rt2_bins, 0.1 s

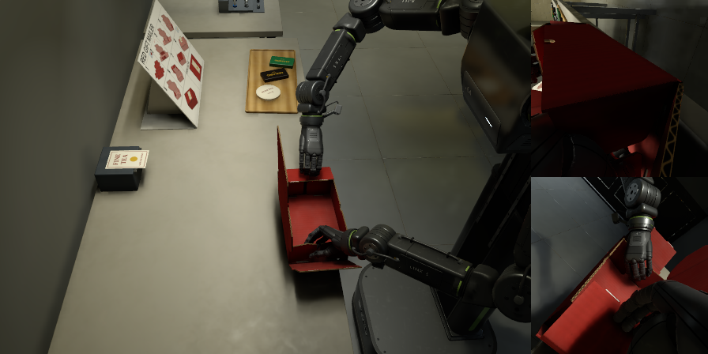R 449 -130 103, 5 1 -100, 1 100 1, 47, tips 12 10 105, 18 70 105, 4 69 106, -10 69 102, -23 71 92. L 478 111 26, 74 13 -66, -10 99 9, 0, tips 13 -34 103, 18 -44 105, 2 -42 104, -10 -41 101, -23 -40 91. Base. Camera 643 766 991, -5 -69 -72, -100 6 1

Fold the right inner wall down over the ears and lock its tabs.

0 128 127 127 141 127 126 92 128 128 128 127 129 128 128 128 128 128 128 128 128 128 128 128 128 128 128 128 128 255 128 128 128 128 128 128 128 128 128 128 128 128 128 128 128 128 128 128
